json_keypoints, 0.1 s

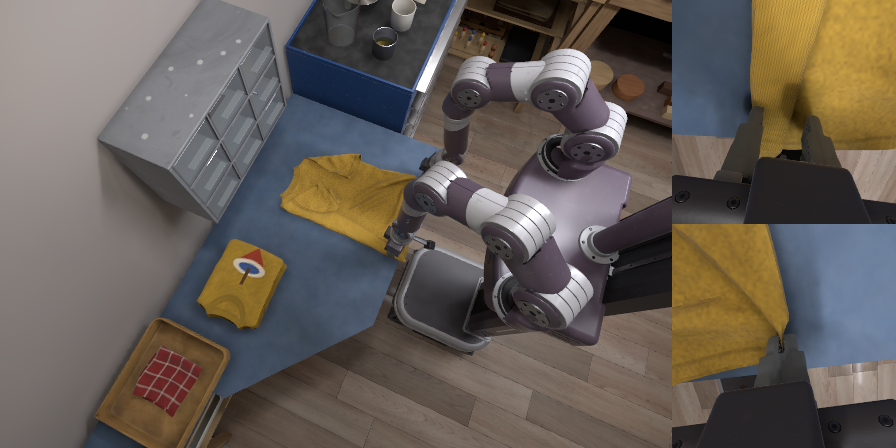R 343 -190 789, 21 2 -98, 4 -100 -1, 3. L 342 73 787, 0 0 -100, -12 -99 0, 37. Base. Camera 381 450 1957, 14 -30 -94, -91 -41 0
{"right": {"points": [318.0, -192.7, 906.6, 342.7, -178.6, 789.5, 343.6, -201.7, 789.2]}, "left": {"points": [342.2, 72.4, 906.7, 338.2, 44.4, 786.6, 345.2, 101.2, 786.8]}, "base": [0.0, 0.0, 0.000]}

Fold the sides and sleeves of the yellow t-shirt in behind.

{"right": {"points": [318.0, -192.6, 906.6, 342.7, -177.4, 789.5, 343.6, -202.8, 789.2]}, "left": {"points": [342.4, 71.9, 899.7, 338.6, 44.0, 779.6, 345.5, 100.9, 779.8]}}
